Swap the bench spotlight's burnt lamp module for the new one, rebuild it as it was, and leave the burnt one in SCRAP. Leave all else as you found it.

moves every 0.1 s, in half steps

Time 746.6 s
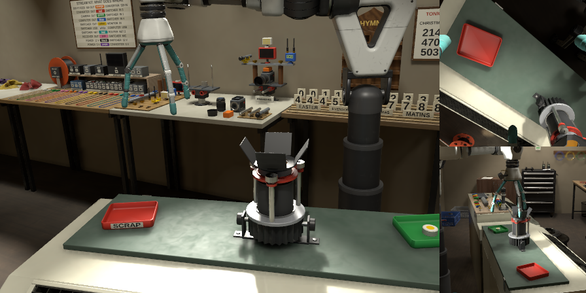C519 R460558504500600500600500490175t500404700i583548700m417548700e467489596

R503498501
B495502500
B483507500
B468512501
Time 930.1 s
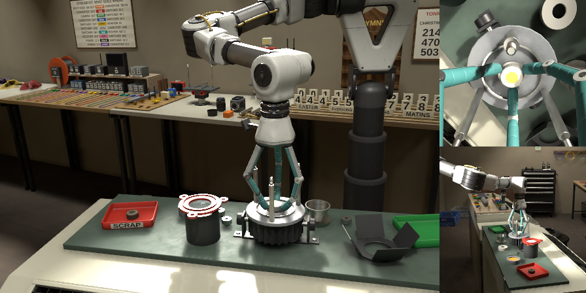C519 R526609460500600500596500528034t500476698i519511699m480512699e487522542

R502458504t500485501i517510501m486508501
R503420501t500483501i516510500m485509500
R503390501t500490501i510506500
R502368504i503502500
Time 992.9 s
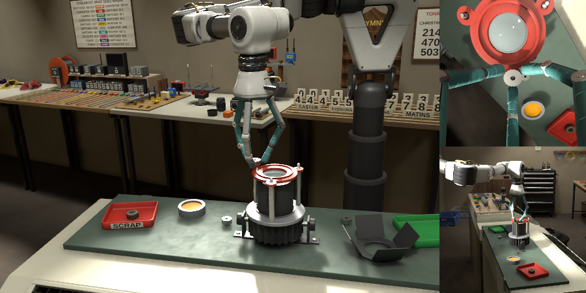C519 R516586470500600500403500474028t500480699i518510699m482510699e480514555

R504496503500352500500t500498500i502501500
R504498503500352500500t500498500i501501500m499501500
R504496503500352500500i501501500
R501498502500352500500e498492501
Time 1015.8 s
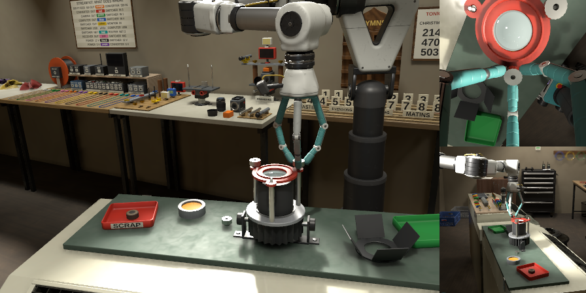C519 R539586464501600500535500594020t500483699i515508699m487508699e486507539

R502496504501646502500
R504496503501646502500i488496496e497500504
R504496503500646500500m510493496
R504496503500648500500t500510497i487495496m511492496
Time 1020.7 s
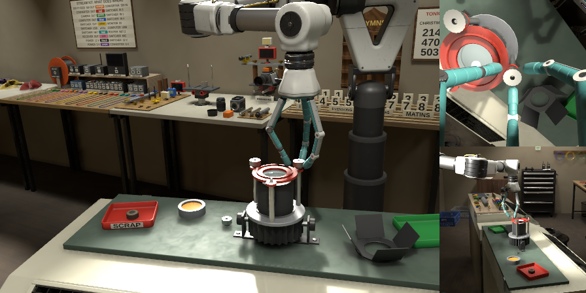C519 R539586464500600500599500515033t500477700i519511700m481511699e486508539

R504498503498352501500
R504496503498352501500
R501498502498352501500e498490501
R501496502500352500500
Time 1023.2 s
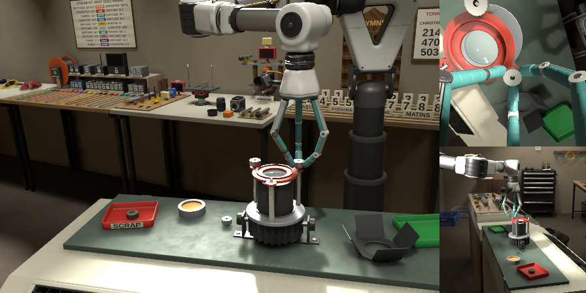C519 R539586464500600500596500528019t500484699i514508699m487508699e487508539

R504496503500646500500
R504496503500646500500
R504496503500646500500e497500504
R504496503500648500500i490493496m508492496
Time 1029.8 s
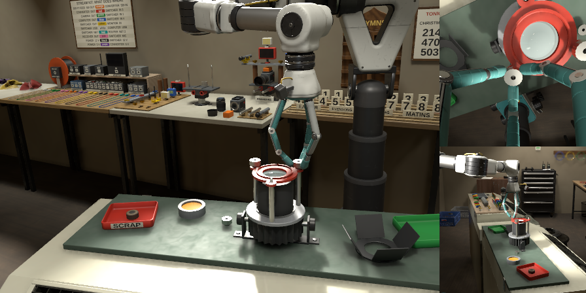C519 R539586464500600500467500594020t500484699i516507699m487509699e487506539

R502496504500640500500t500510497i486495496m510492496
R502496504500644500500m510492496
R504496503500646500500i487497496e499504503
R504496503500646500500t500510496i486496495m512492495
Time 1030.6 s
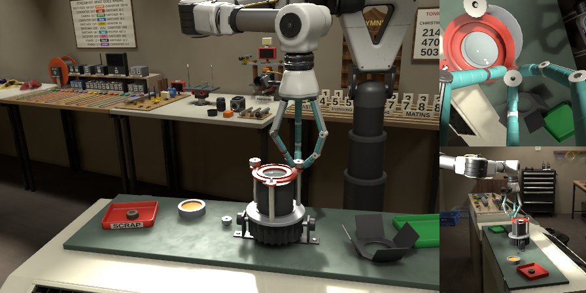C519 R539586464500600500596500526019t500485699i514507699m486508699e486508539

R505496502500648500500
R505496502500646500500i483494494m516490493
R505496502500646500500e502506499
R504496503500646500500t500513496i483495494
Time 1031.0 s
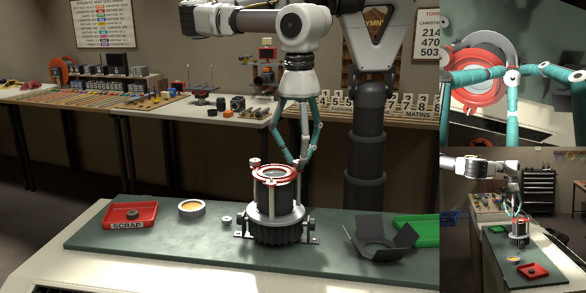C519 R539586464500600500585500447019t500485699i514507699m486508699e487509539

R504496503500646500500
R504496503500646500500e497500504
R503496501500646500500
R504496500500648500500
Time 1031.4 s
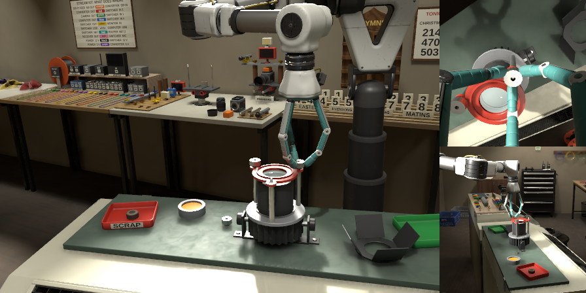C519 R539587464500600500518500402019t500485699i513508699m486508699e487509539

R503496501500648500500
R503496501500646500500
R503496501500646500500e497504506
R503496501500646500500
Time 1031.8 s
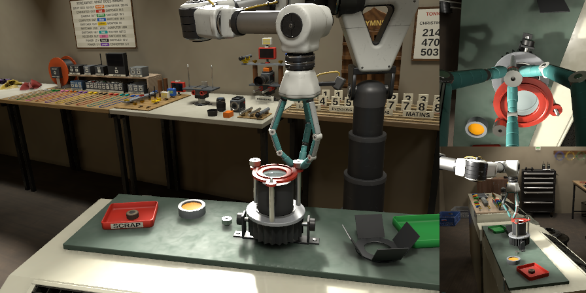C519 R539587464500600500440500420019t500485699i513508699m486508699e487510539

R503496501500646500500
R501496502500646500500
R502496504500646500500e499504503
R502496504500648500500
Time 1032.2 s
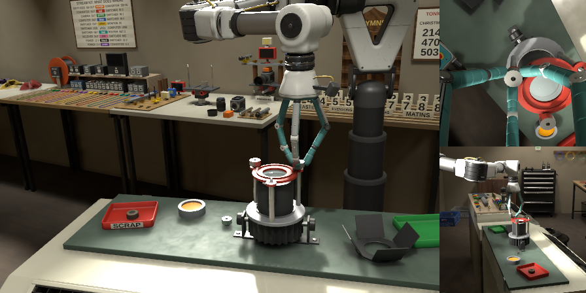C519 R539587464500600500400500491019t500485699i514509699m486508699e487511539

R502496504500640500500
R502496504500600500500
R502496504501556502500
hold
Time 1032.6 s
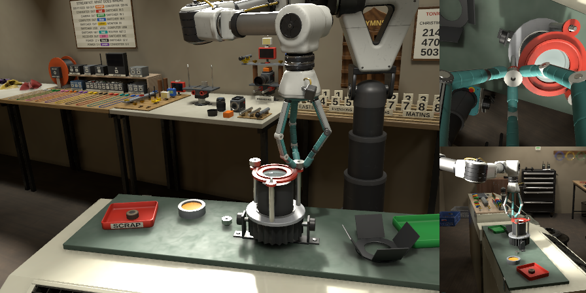C519 R539587464500600500410500543019t500485699i514509699m486508699e487512540

hold
hold
Rt500511497i482494494m517490493
R502496504500498500500t500506498i491497497m509495497
R502496504500496500500t500501500i500500501m500500501
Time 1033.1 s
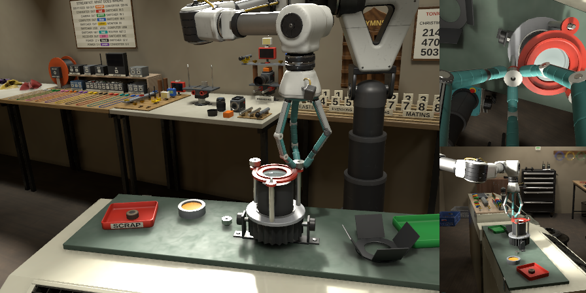C519 R539587464500600500410500544019t500485699i514509699m486508699e487512539

R502496504500472500500t500499500i501500500m499501500
R502496504500428500500t500499500i501501500m499501500e496492505
R502496504500386500500t500498499i501501499m498501499
R504496503500362500500t500498500i502501500m498501500
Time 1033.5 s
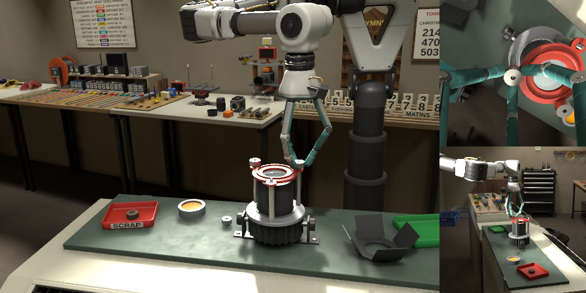C519 R539586464500600501400500504024t500482699i516510699m484509699e487511539

R504496503500356500500t500497500i503502500m497502500
R503498501499354498500t500497500i502501500e496490505
R503498501499352498500i502501500
R503498501500352500500t500498500m499501500
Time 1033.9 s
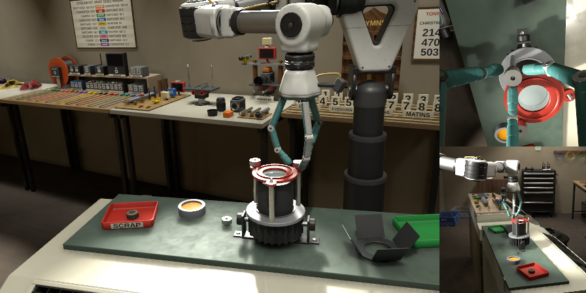C519 R539586464500600500429500429030t500479699i518511699m481511699e487510539

R504498503500352500500i501500500
R504498503500352500500i501500500
R502496504500352500500e496490505
R502496504500352500500
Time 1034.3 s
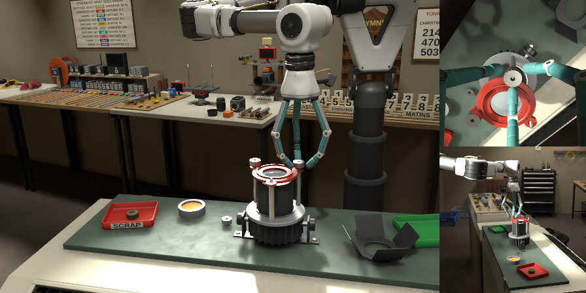C519 R539586464500600500505500400032t500478699i519511699m481511699e487510539

R501496502500352500500
R503498501500352500500
R503498501500352500500
R504498503500352500500e497494504
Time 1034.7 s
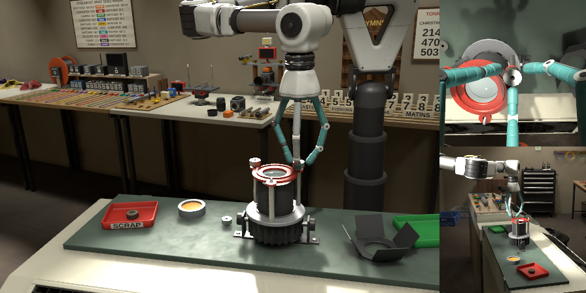C519 R539586464500600500578500437032t500478699i519511699m481511699e487509539

R504498503500352500500
R504498503500352500500
R501498502500352500500
R501498502498352501500e496490505
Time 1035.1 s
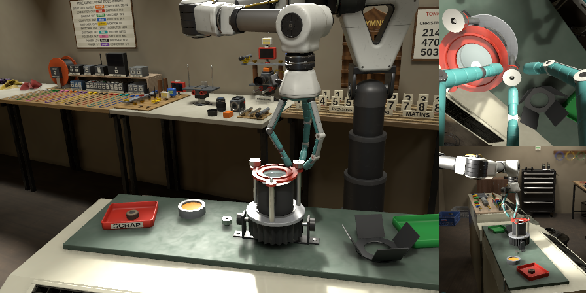C519 R539586464500600500600500505032t500478699i519511699m481511699e487508539

R501496502498352501500
R504496503500352500500
R504496503500352500500
R503496501500352500500
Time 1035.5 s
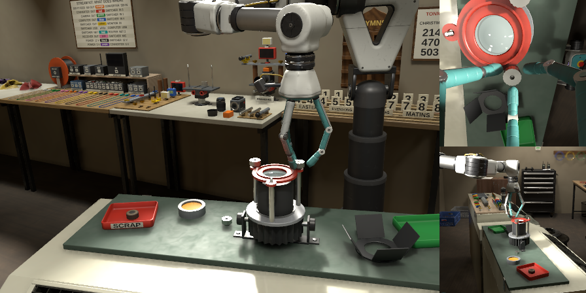C519 R539586464500600500554500584032t500478699i519511699m481511699e487507539

R503498501500352500500e497494504
R502498504500352500500
R504498503500378500500
R504498503500422500500
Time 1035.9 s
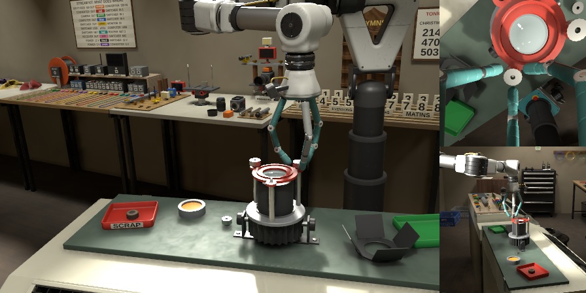C519 R539586464500600500480500598032t500478699i519511699m481511699e487506539

hold
hold
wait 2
Rt500501500i498499500m502499500
R501496502500502500500t500507500i497498500m504498500
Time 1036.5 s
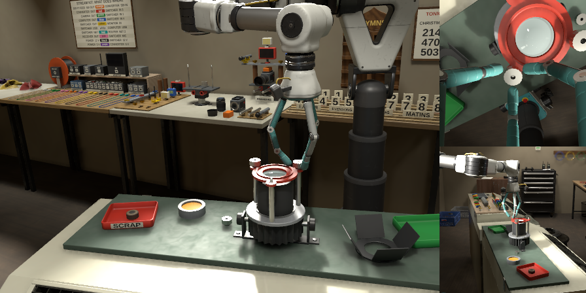C519 R539586464500600500471500596032t500478699i519511699m481511699e487506539

R501496502500506500500t500503500i497498500
R501496502500518500500t500503500i497498500m504498500
R503498501498556501500t500499500i497498500m504497500
R504498503498596501500i496498500e497500504
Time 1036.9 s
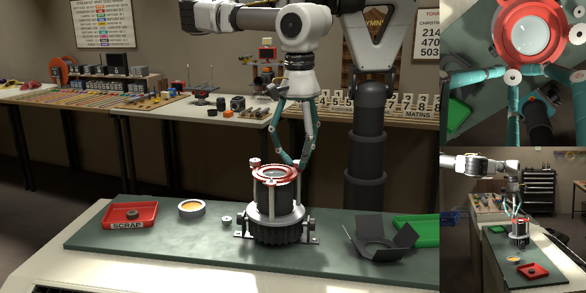C519 R539586464500600500488500599023t500482699i516509699m486509700e487506539

R504498503498628501500i499500500m501499500
R503496501500642500500t500505499i494497498m506495498
R503498501500646500500t500510497i488493495m512492495
R503498501500646500500t500514496i483491493m517490493
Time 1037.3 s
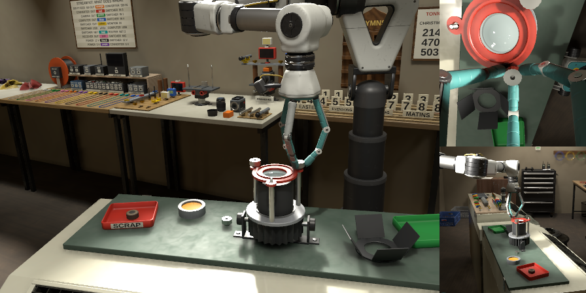C519 R539586464500600500562500579019t500483699i515507699m487509699e487507539

R504498503500646500500t500508497i488496496m511493495e499504503
R504496503500646500500t500507498m510492496
R504496503500648500500
R504496503500648500500i488497496e497500504
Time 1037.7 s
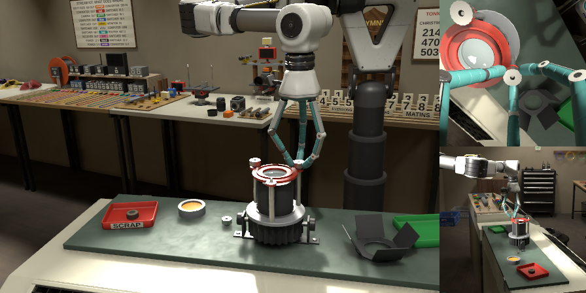C519 R539586464500600500600500507019t500483698i515507699m488509699e487508539

R504496503500648500500
R504496503500646500500
R504496503500646500500
R504496503500646500500i488498497m510492496
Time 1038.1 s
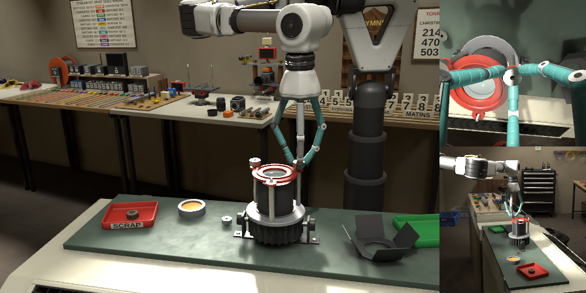C519 R539586464500600500573500431019t500483698i514507699m487509699e487508539

R504496503500648500500e499504503
R504496503500648500500
R504496503500648500500
R504498503500648500500
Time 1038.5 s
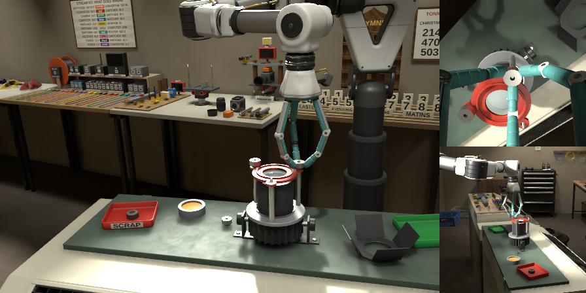C519 R539586464500600500508500400019t500484698i513508699m486508699e487509539

R504498503500646500500m512492495e499506503
R504496503500646500500
R502496504500646500500
R502496504500648500500e499506503
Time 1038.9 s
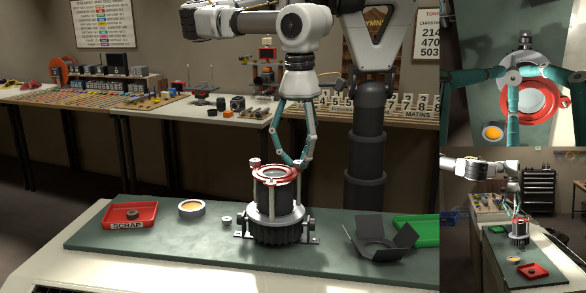C519 R539587464500600500425500434019t500484698i514508699m486509699e487511539

R502496504500648500500i488496496m513491495
R504496503500648500500
R504498503500648500500t500507498i486496495m513490494e497504506
R504496503500640500500t500509497i484495494m515488493
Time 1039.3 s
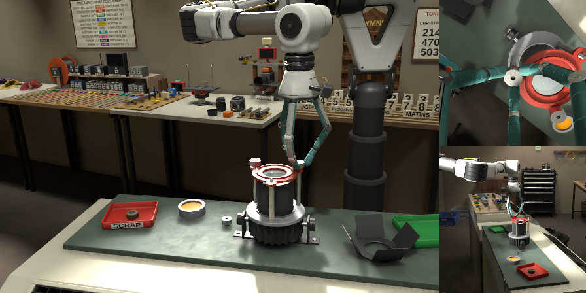C519 R539587464501600500401501511019t500485698i515507699m488510699e487512539

R504496503500600500500t500510497i481496494m516486493
R504496503501556502500i480497493m515486493
Ri479499493m514484493
Ri479500494m513484493
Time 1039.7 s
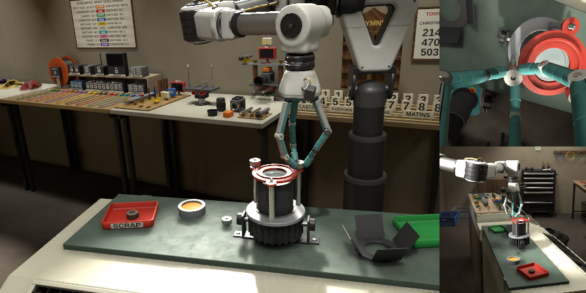C519 R539587464500600500410500543018t500485698i515506699m489511699e487512539

Rm513483493
hold
Rt500505499i490500497m506492497
Rt500501500i500499500m500501500
Rt500499500i501500500m499501500
Rt500498500i501501500m498500500
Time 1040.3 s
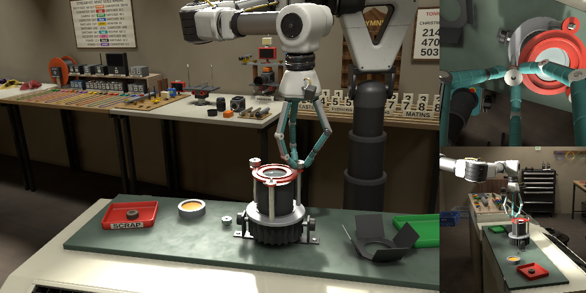C519 R539586464500600501410500544021t500484699i517506699m488512699e487512539

Rt500498500i501502500m498500500
Rt500497500i501502500m498501500
R501494502500484500500t500491500i507506500m491503500
R501484502500458500500t500492501i506506500m491502500
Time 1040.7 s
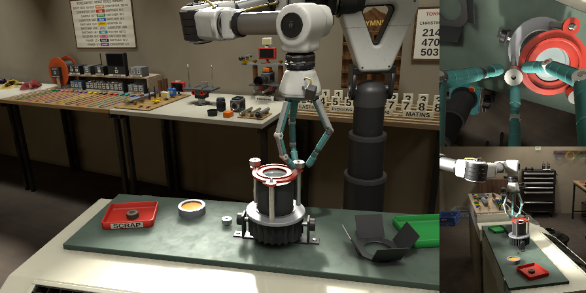C519 R539586464500600501408500540034t500477699i522510699m482514699e487512539

R501476502500424500500t500494501i504505500
R501470502500394500500m497500500e494482506
R497464504500374500500t500499500e494480506
R492456507500364500500t500499500e489474513
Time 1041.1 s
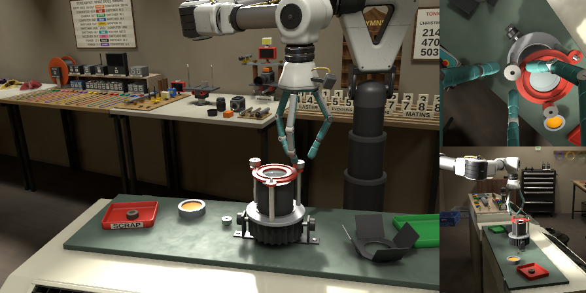C519 R539582464500600500401500483041t500473699i524513700m477514699e487510539

R481452511500362500500
R468452513499362498500
R455462518500362500500
R448472522500360500500
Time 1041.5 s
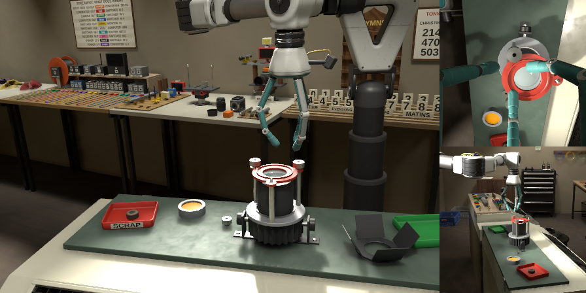C519 R533575466500600500442500418042t500473699i524513700m477514699e484506543

R443482525500360500500
R442488523500360500500e478488544
R440494524500360500500e477488549
R439498522500360500500e479490548
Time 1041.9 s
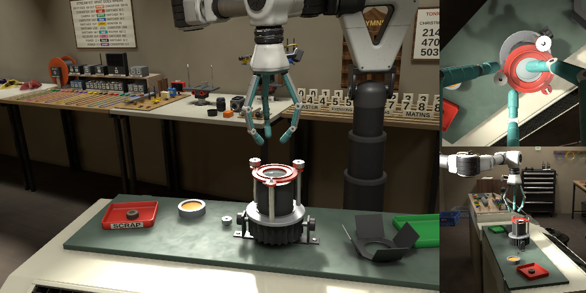C519 R523573470500600500518500402042t500473699i524513700m477514699e481504550

R440502524500360500500e483494544
R440504524501360502500
R440508524499362503500
R440512524498362501500
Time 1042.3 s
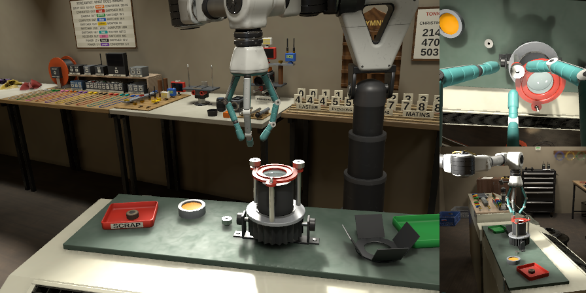C519 R513575473500600500582500443042t500473699i524513700m477514699e478504557

R442516523500360500500
R444520522500360500500
R448528522500360500500
R453536519498360501500
